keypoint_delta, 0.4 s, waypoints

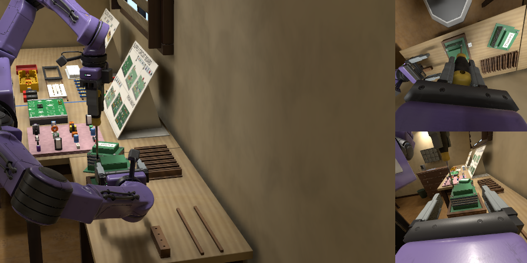R -194 669 1529, -27 0 96, 96 0 27, 94. L -270 551 1655, 0 100 0, 21 0 98, 32. Base. Camera 1591, 1 35 94, 100 -2 0

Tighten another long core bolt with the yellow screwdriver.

R500500500 L500504501477500465523500534 B500500500
